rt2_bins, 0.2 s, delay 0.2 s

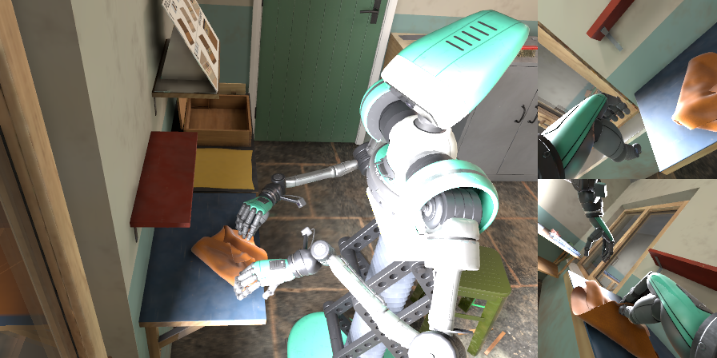R 418 -80 62, 42 63 -65, 32 57 76, 0, tips 16 40 125, 20 51 126, 5 47 125, -13 47 122, -28 49 109. L 414 161 103, 35 8 -93, -94 2 -35, 59, tips 15 -10 124, 21 -84 125, 4 -84 125, -13 -84 122, -27 -87 110. Base. Camera 488 904 1063, -9 -78 -62, -100 6 7

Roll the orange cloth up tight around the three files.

0 145 147 130 108 138 136 255 128 129 127 128 127 128 128 128 128 128 128 128 128 128 128 128 128 128 128 128 128 97 128 128 128 128 128 128 128 128 128 128 128 128 128 128 128 128 128 128
